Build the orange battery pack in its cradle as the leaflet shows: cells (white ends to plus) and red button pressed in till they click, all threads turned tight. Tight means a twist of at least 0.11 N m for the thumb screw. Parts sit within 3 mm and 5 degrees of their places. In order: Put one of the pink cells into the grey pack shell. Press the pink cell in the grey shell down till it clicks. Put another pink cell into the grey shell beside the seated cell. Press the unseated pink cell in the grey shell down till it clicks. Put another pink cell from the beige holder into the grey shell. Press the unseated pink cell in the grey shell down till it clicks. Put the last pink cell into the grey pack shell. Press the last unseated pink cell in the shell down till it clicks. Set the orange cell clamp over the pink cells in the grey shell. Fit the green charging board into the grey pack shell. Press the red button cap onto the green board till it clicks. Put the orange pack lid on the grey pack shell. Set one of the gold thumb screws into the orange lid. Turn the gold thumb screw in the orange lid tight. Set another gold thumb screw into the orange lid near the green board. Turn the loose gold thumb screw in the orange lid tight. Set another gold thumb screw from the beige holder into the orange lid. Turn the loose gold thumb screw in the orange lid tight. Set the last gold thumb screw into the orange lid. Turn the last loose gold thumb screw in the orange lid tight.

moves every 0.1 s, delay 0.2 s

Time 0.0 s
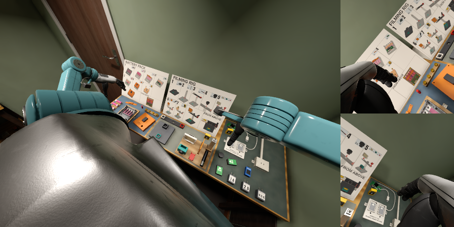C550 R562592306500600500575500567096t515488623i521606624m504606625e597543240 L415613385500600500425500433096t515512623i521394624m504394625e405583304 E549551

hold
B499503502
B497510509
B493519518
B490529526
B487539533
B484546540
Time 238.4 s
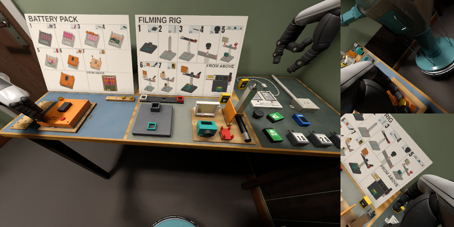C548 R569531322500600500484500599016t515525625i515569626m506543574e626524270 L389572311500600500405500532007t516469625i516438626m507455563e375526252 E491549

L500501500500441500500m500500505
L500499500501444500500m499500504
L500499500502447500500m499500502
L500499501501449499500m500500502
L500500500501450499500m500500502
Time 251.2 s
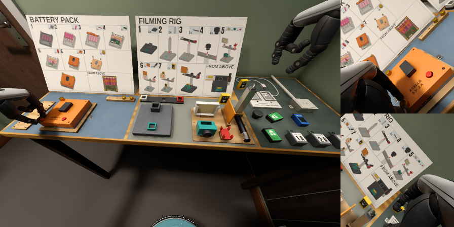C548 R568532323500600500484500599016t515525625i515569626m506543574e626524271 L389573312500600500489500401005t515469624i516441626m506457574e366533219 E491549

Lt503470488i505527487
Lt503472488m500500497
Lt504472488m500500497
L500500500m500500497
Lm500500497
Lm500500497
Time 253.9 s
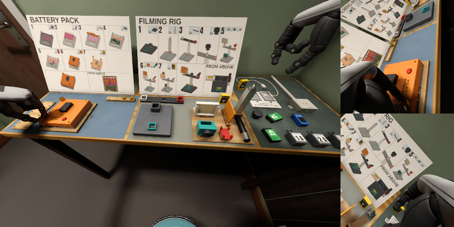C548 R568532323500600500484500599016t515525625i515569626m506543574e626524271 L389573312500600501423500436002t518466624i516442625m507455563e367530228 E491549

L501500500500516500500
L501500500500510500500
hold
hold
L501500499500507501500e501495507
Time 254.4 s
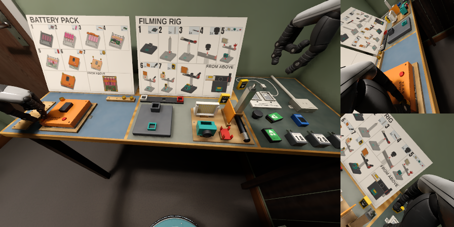C548 R568532323500600500484500599016t515525625i515569626m506543574e626524271 L389573312501600500409501459003t518466624i516443625m507455563e368529235 E491549

L501500499500514501500
L501500500499518500500
L500500499499518500500
L500500499500518500500t498473488
L501500499500516500500
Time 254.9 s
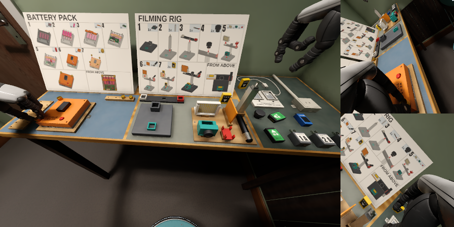C548 R569530322500600500484500599016t515525625i515569626m506543574e626524271 L389571311500600500403500475003t518466624i516443625m507455563e370526238 E491549

L501500499499511501500
hold
hold
L500500499500505500500
L500500499500511500500t496473488i505527486
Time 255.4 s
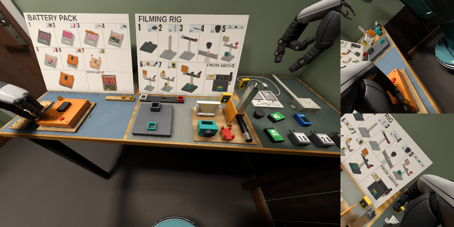C548 R569530322500600500484500599016t515525625i515569626m506543574e626524271 L389571311500600500400500498003t519466624i516443625m507455563e372525245 E491549

L500500499500514500500
L500500499499513500500e507497511
L500500499499508501500
hold
hold
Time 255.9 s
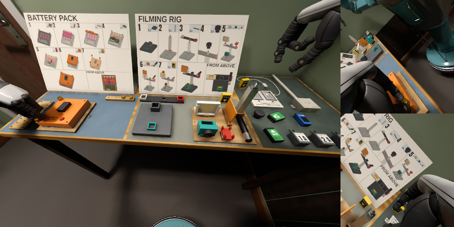C548 R569530322500600500484500599016t515525625i515569626m506543574e626524271 L389571311501600500401501515002t519466624i516442625m507455563e374525249 E491549

L500500499500500500500
hold
Lt495473489i505528486
E509498
E533493
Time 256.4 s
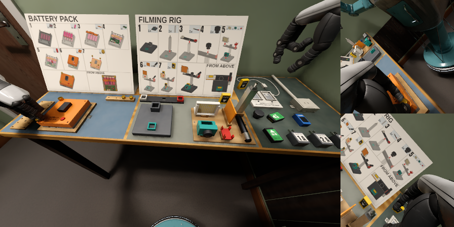C548 R569531322500600500484500599016t515525625i515569626m506543574e626524271 L389572311500600500401500517003t518466624i516442625m507455563e375525250 E491549

E565486
E593479
Lt494473488 E605476
E596478
E567485
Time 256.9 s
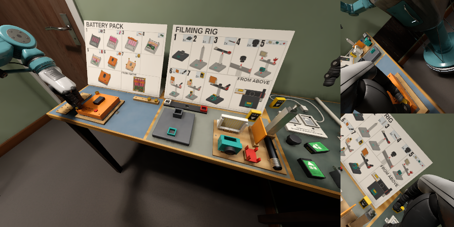C545 R591532299500600500512500599016t515525625i515569626m506543574e631525233 L415573338500600500410500544003t518466624i516442625m507455563e384526284 E507545

hold
hold
hold
hold
hold
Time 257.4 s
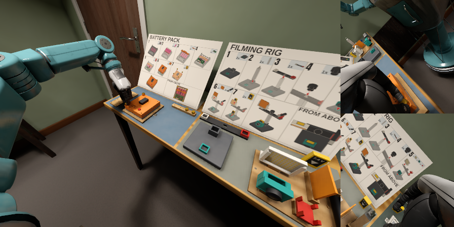C541 R606533269500600500540500592016t515525625i515569626m506543574e626526194 L449574357500600500426500568003t517466624i516442625m507455563e404527314 E524541

hold
Lt498477491i505526487
Lt497489496i502512495
Lt499500500i500499500
Lt499501500
Lt500502500i500499500
Lt500502500i500499500
Lt500503500i500497500
Lt498505500i499494500m500502503
Lt498503500m500501504
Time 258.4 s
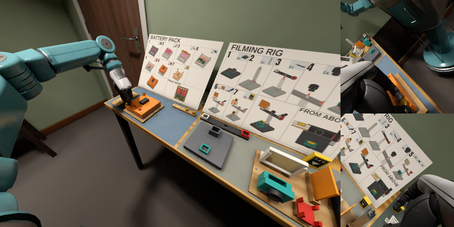C541 R606533269500600500540500592016t515525625i515569626m506543574e626526194 L450574357500600500427500568007t518469624i516440625m507455563e404527314 E524541

Lm500500506
Li500499500m500500504
L500493500500498500500t499502500i500498500m500502505
L501483500500495500500m500502504
L507477500500485500500m500501504
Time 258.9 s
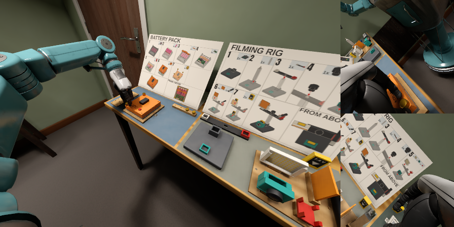C541 R606533269500600500540500592016t515525625i515569626m506543574e626526194 L450574357500600500427500568013t516473624i515434625m507456568e404527314 E524541

L516476499500473500500
L527482499500465500500e483491487
L536489499500462500500m499499501e486492489
L543495499500460499500e491492490
L547498499500460499500
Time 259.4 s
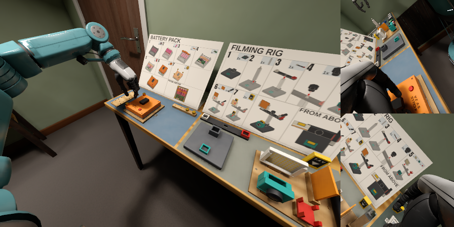C541 R606533269500600500540500592016t515525625i515569626m506543574e626526194 L458564357499600500405499532015t515475624i515432625m507458573e399524311 E524541

L548499498501461499500
L549500498501461499500
L549500498501461499500
L548500498501462499500
L547501498501462500500e541473510
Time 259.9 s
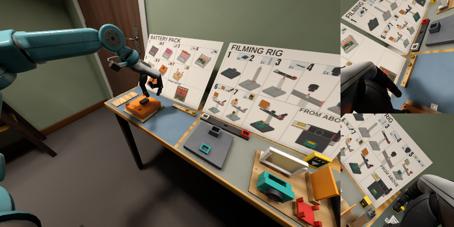C541 R606533269500600500540500592016t515525625i515569626m506543574e626526194 L482563356499600499407499462015t515475624i515432625m506457574e400518309 E524541

L548501498501461500500e549478512
L547503499501461499500
L545505499501461499500
L538511499501461500500
L530518499501462500500e564494501
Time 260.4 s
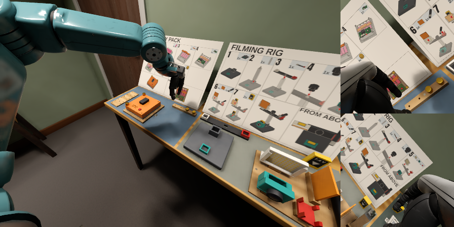C541 R606533269501600500540500592016t515525625i515569626m506543574e626526194 L504563356500600499447499415015t515475624i515432625m506457574e422505314 E524541

L519521500501468500500e551498498
L509519500501476500500e534502498
L503513500501486500500e518506501
Le507502500
L500501500500499500500
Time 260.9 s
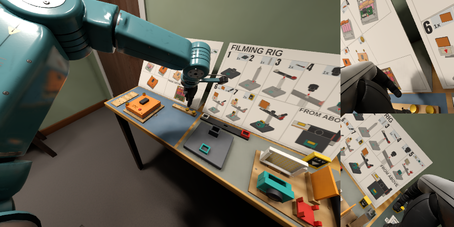C541 R606533269500600500540500592016t515525625i515569626m506543574e626526194 L518572355500600500507500400015t515475624i515432625m506457574e450502315 E524541

hold
L500500500
L500501500
L500505500
L500510500
L500513500
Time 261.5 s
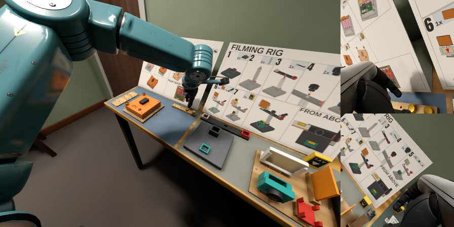C541 R606533269500600500540500592016t515525625i515569626m506543574e626526194 L518573355500600500510500400015t515475624i515432625m506457574e452503315 E524541

L500513500
L500512500
L500509500
L500505500
hold
